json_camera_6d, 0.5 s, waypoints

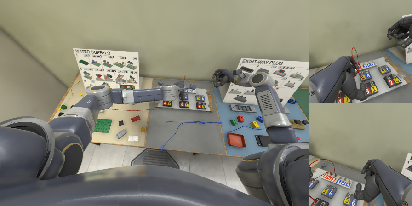R 368 -138 680, -47 31 83, 11 -91 40, 18, tips 17 24 107, 17 70 107, 6 44 74, -10 40 66, -22 39 60. L 191 -61 691, 51 42 75, -7 89 -46, 29, tips 15 -17 107, 16 -78 108, 6 -44 74, -10 -40 66, -21 -39 62. Base. Camera 731, 0 -49 -87
{"right": {"position": [0.368, -0.138, 0.680], "rotation": [-0.874, -0.281, -0.397, 0.111, -0.910, 0.400], "gripper": 0.018, "thumb": [0.017, 0.024, 0.107], "index": [0.017, 0.070, 0.107], "middle": [0.006, 0.044, 0.074], "ring": [-0.010, 0.040, 0.066], "little": [-0.022, 0.039, 0.060]}, "left": {"position": [0.191, -0.061, 0.691], "rotation": [0.860, -0.181, -0.477, -0.067, 0.887, -0.457], "gripper": 0.029, "thumb": [0.015, -0.017, 0.107], "index": [0.016, -0.078, 0.108], "middle": [0.006, -0.044, 0.074], "ring": [-0.010, -0.040, 0.066], "little": [-0.021, -0.039, 0.062]}, "base": [0.000, 0.000, 0.000]}

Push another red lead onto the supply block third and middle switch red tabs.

{"right": {"position": [0.368, -0.136, 0.679], "rotation": [-0.874, -0.281, -0.396, 0.111, -0.910, 0.400], "gripper": 0.019, "thumb": [0.017, 0.024, 0.106], "index": [0.016, 0.070, 0.107], "middle": [0.006, 0.044, 0.074], "ring": [-0.010, 0.040, 0.066], "little": [-0.021, 0.039, 0.059]}, "left": {"position": [0.185, -0.087, 0.630], "rotation": [0.864, -0.175, -0.472, -0.071, 0.886, -0.458], "gripper": 0.029, "thumb": [0.016, -0.016, 0.107], "index": [0.016, -0.078, 0.108], "middle": [0.006, -0.044, 0.073], "ring": [-0.010, -0.040, 0.066], "little": [-0.021, -0.040, 0.060]}, "base": [-0.001, 0.000, 0.000]}
